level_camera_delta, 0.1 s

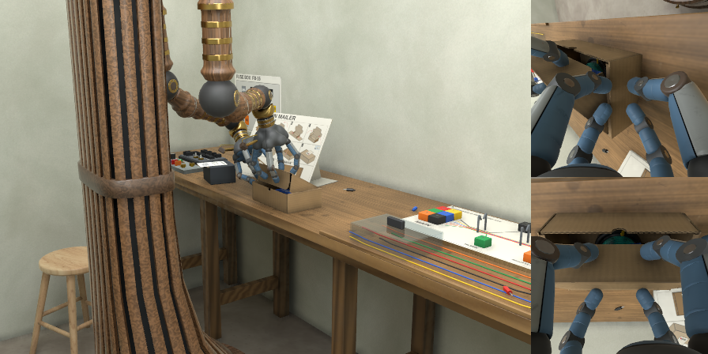R 41 474 2051, 22 96 14, 19 -19 96, 80, tips 0 -50 179, 50 0 179, 0 50 179, -49 0 178. L -26 521 2170, 37 69 -62, -87 49 2, 37, tips 0 28 179, 28 0 179, 1 -29 179, -28 0 179. Base. Camera 594, 0 23 97, 100 1 0

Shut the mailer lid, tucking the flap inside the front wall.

R495513497503500496497t500501500i496503499m501498500r501498500 L498508498501500504485t500500500i500500500m482507497r500500500 B500500500
